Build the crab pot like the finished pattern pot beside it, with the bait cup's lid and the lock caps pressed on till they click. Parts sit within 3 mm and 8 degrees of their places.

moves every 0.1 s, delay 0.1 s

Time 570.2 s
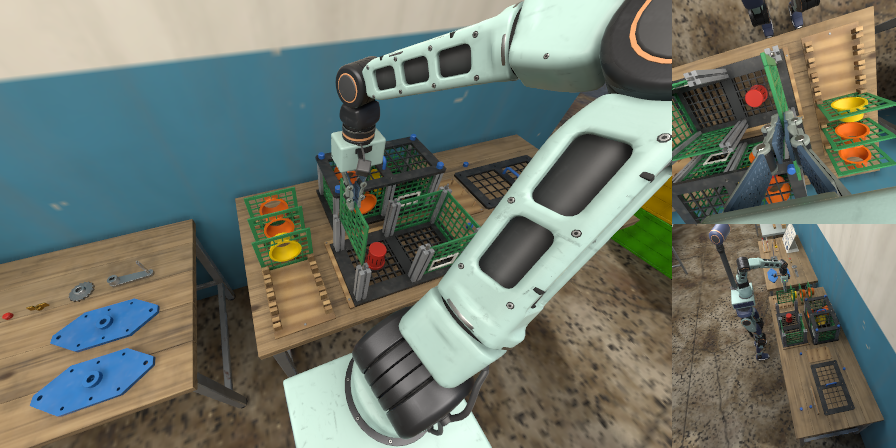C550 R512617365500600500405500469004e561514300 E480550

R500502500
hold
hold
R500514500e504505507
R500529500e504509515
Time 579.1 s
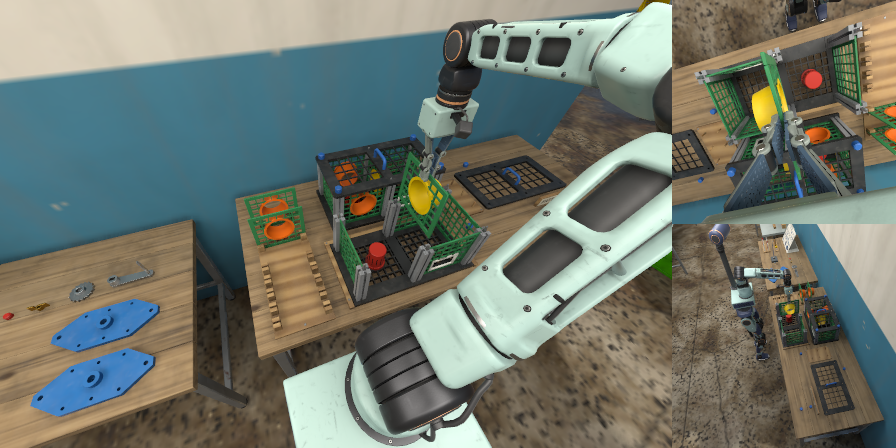C550 R559607381501600501405501469004e577523296 E480550

hold
hold
R500506500
R500514499
R499519499
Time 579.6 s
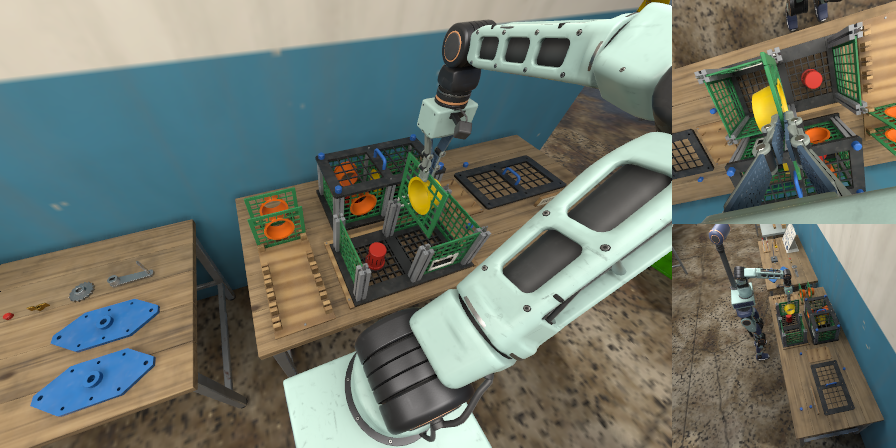C550 R559608381501600501405501469004e577523296 E480550

R499520500
R500517500
R500514500e505506503
R500508500
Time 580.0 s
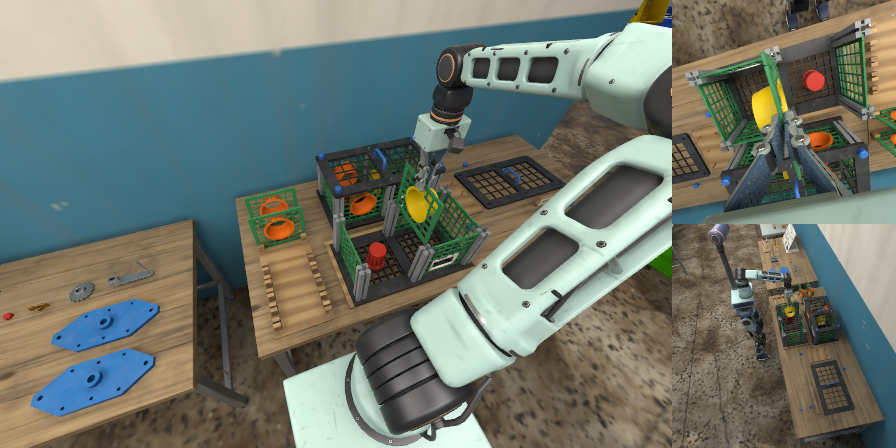C550 R559616381501600500405501469004e578525297 E480550

R500502500
hold
hold
R500513500
R500529500
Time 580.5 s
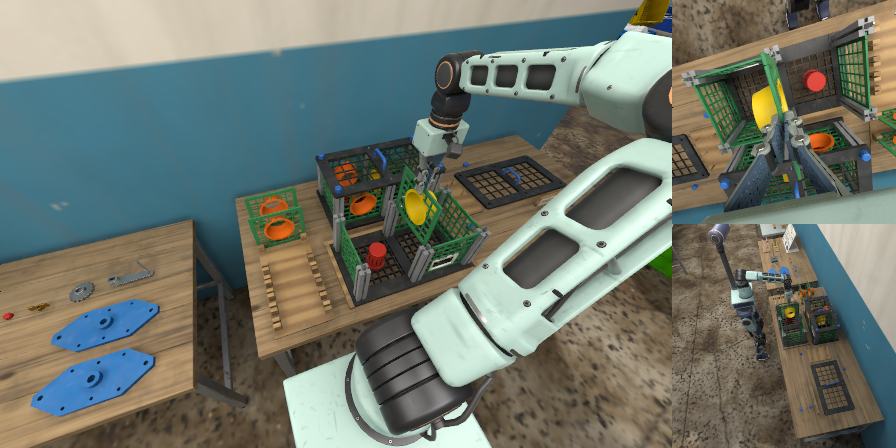C550 R559618381501600501405501469004e579526298 E480550

R500542501e509515511
R501549501e511520514
R500554500e510522516
R500552500e508521517
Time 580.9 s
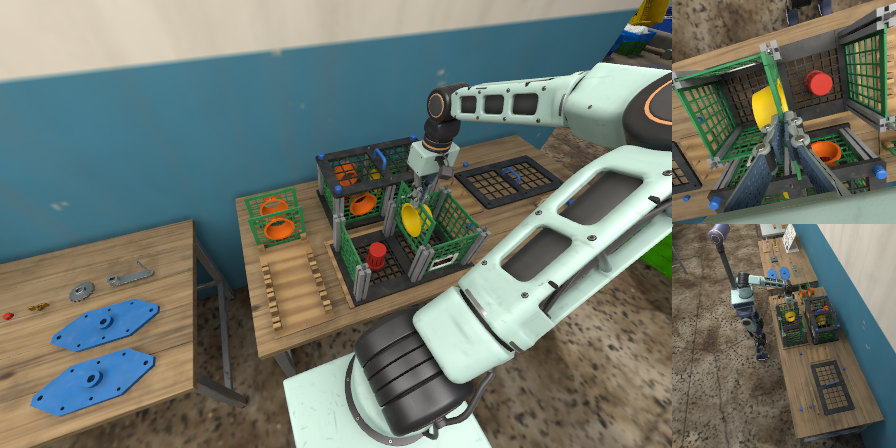C550 R559635381501600500405501469004e583533303 E480550

R500545500e507519515
R500534500e505516512
R500522500
R500513500
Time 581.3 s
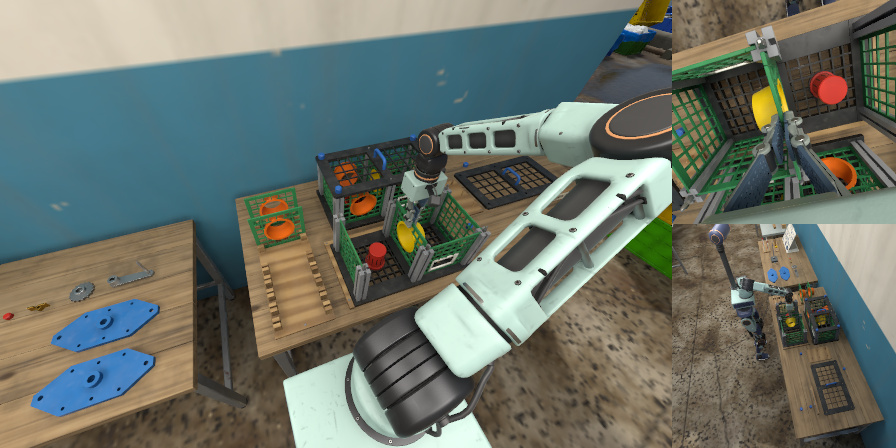C550 R559655381500600501405501469004e586542309 E480550

R500505500
hold
R500500500
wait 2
Re488488504
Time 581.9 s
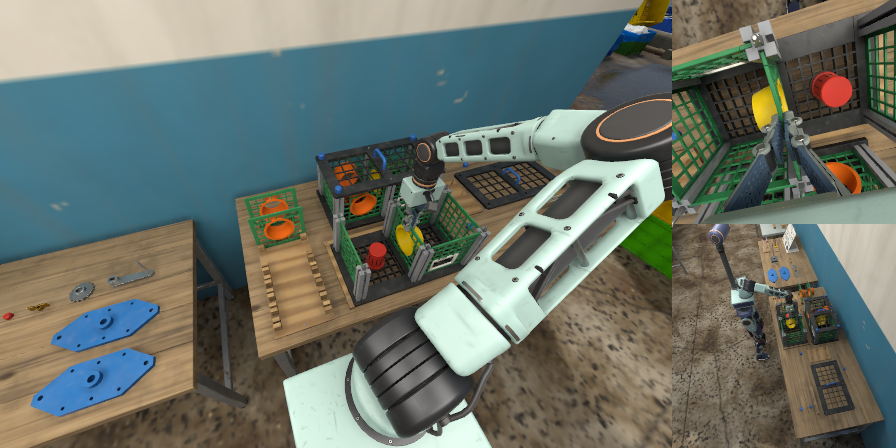C550 R559659381501600501405501469004e586543311 E480550

Re475476508
Re469474510
Re468477510
Re469481510
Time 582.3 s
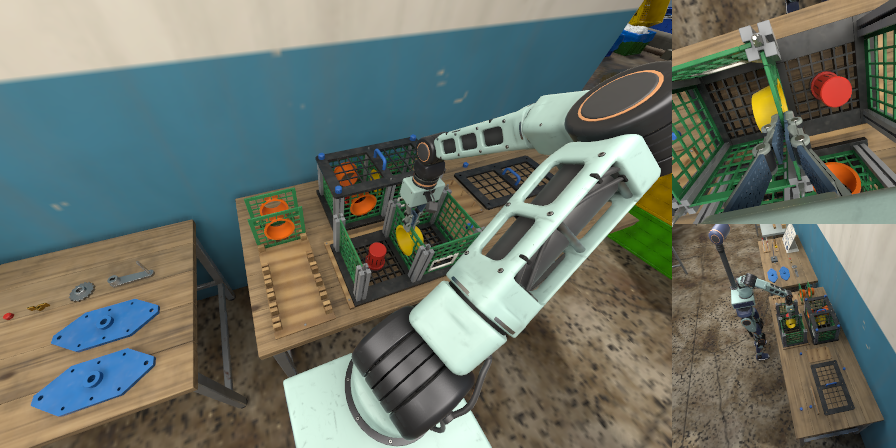C550 R559659381500600501405500469004e578535314 E480550

Re469483510
Re470485509
Re470488509
Re471490509
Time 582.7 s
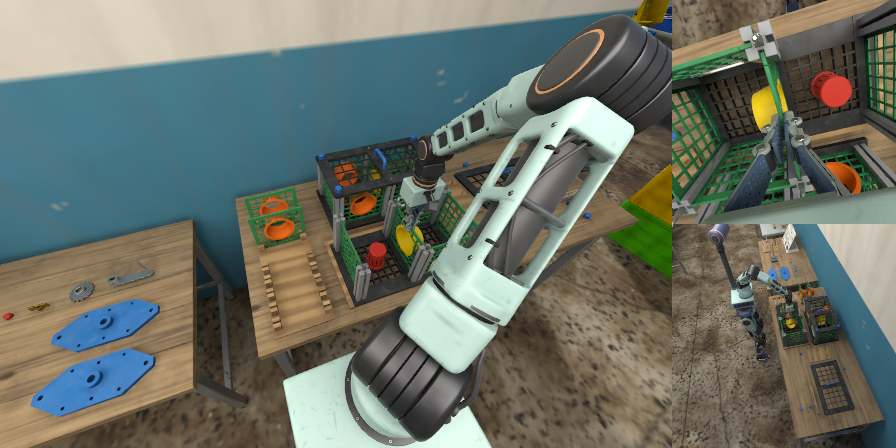C550 R559659381500600501405500469004e565528318 E480550

Re472492509
Re479495507
hold
hold
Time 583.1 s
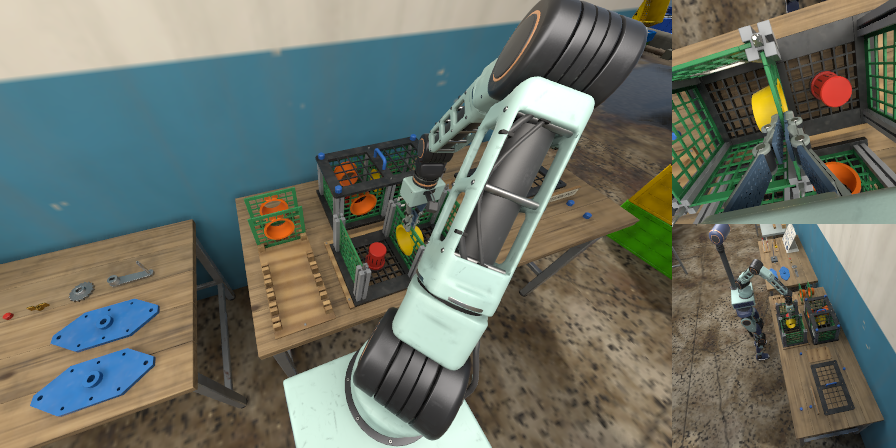C550 R559659381500600501405500469004e554524321 E480550

R500500500499500499524
R500498500499500500500
R500486500
R499471499500499500500
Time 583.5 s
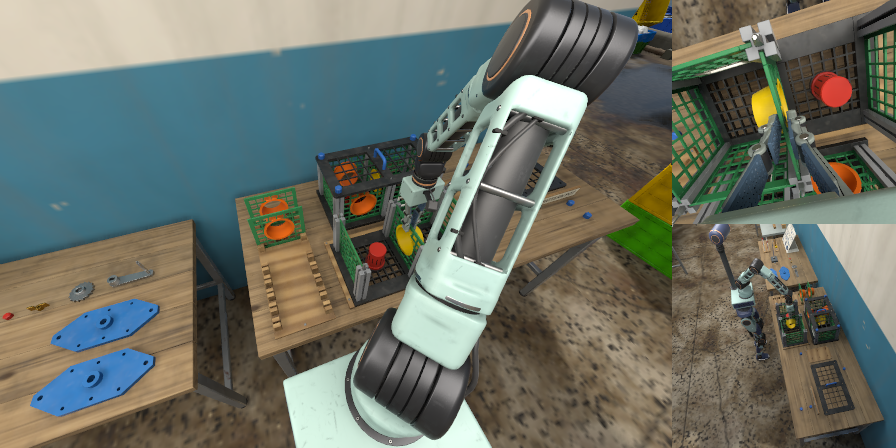C550 R559658381501600500405501469018e554524322 E480550

R491456500500496500500
R481449502500492500500
R463463505500485500500
R445482508499477500500
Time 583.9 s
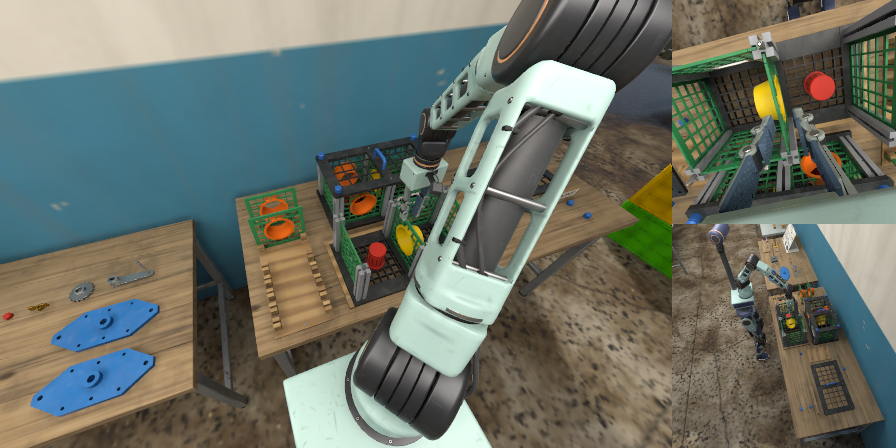C550 R555641382501600501407501463030e549516313 E480550

R437499509499474500500
R436508509500473500500
R435511507500473501500
R436510508500474501500
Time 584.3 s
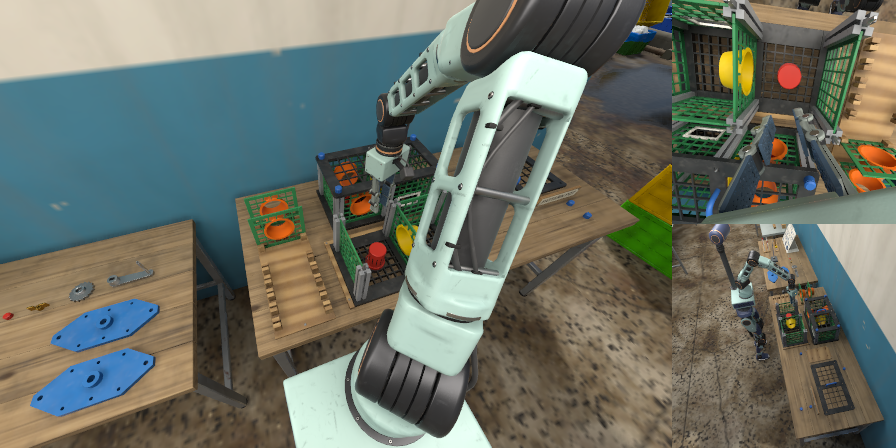C550 R529638386501600500427501432030e541515316 E480550

R436510509500474501500
R437510509500474500500
R437511508500473500500e481519525
R436511508500473501500
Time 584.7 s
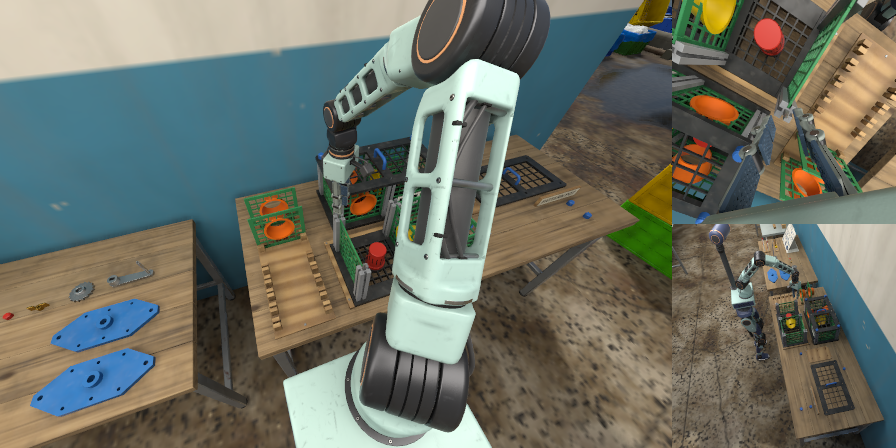C550 R501642390501600500460500408030e533521326 E480550

R437510509500474501500
R436510509501474501500
R438510508501475501500
R442509507500476501500
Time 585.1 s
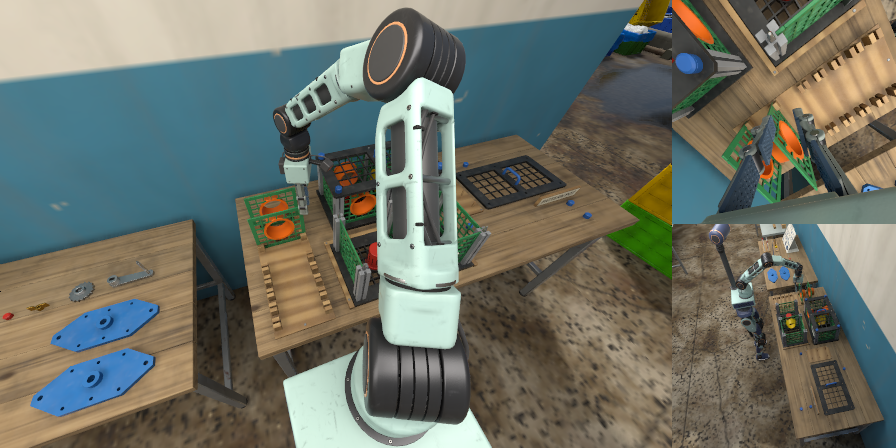C550 R473647394500600500500500400030e522531337 E480550

R453508506500480500500
R468506504501486500500
R483502502501493501500
hold
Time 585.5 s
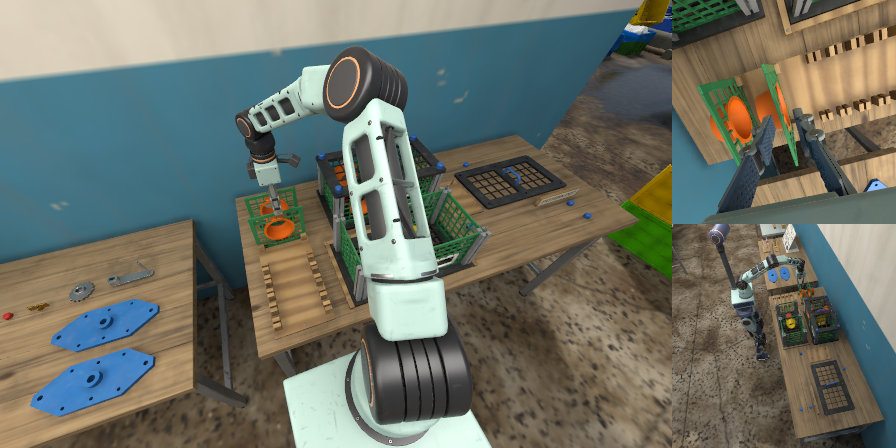C550 R453651397501600499530499404030e510542344 E480550

hold
hold
R500508501500500500490
R500515501500501500500
